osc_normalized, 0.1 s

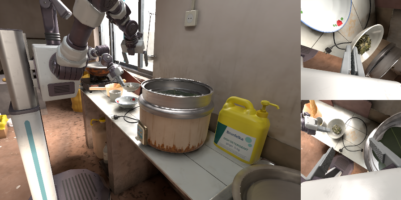R 435 -157 393, 45 40 -80, 67 -74 0, 104. L 468 72 193, 35 -50 -79, 46 -64 61, 4. Camera -50 -979 516, 55 76 -34, 82 -57 4

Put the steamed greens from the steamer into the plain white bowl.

[0.000, 0.000, 0.000, 0.000, 0.000, 0.000, -1.00, 0.022, 0.105, -0.091, 0.001, 0.003, 0.101, 1.00]
